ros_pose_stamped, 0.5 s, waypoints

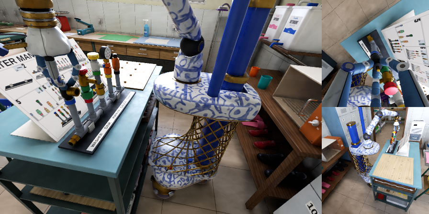R 417 420 1031, 5 -6 -100, 48 -87 8, 16, tips 0 -12 144, 17 10 147, -13 9 147. Base. Camera 99 754 1235, 9 -81 -58, -99 -16 6
pose: {position: {x: 0.4174, y: 0.4201, z: 1.0307}, orientation: {x: 0.968, y: 0.247, z: 0.015, w: 0.037}}
gripper: {position: 0.0163}
thumb: {thumb_x: 0.0000, thumb_y: -0.0124, thumb_z: 0.1441}
index: {index_x: 0.0173, index_y: 0.0100, index_z: 0.1469}
middle: {middle_x: -0.0134, middle_y: 0.0091, middle_z: 0.1465}
base: {forward: 0.0000, left: 0.0000, turn_left: 0.000}

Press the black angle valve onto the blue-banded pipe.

pose: {position: {x: 0.4170, y: 0.4200, z: 1.0101}, orientation: {x: 0.968, y: 0.248, z: 0.014, w: 0.037}}
gripper: {position: 0.0018}
thumb: {thumb_x: 0.0000, thumb_y: 0.0025, thumb_z: 0.1356}
index: {index_x: -0.0105, index_y: -0.0062, index_z: 0.1289}
middle: {middle_x: 0.0120, middle_y: -0.0069, middle_z: 0.1285}
base: {forward: 0.0001, left: 0.0001, turn_left: 0.000}
